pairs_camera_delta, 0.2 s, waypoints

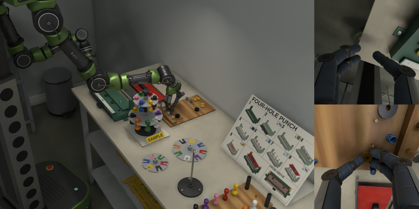R 84 4 2068, -2 81 59, -74 38 -55, 10, tips 0 -13 144, 12 15 147, -12 13 146. L -418 -170 2210, -20 84 51, 74 47 -48, 22, tips 0 20 145, 12 -20 147, -12 -18 146. Base. Camera 2038, 2 -81 -58

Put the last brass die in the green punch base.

R: position x=+0 y=-1 z=+0 rotation rx=+0.0 ry=+0.1 rz=+0.0 grip=-10 thumb thumb_x=+0 thumb_y=+4 thumb_z=-1 index index_x=+0 index_y=-7 index_z=-2 middle middle_x=+0 middle_y=-3 middle_z=-1 | L: position x=+0 y=+0 z=+0 grip=-1 thumb thumb_x=+0 thumb_y=+0 thumb_z=+0 index index_x=+0 index_y=+0 index_z=+0 middle middle_x=+0 middle_y=+0 middle_z=+0 | base forward=+0 left=+0 turn_left=+0.0
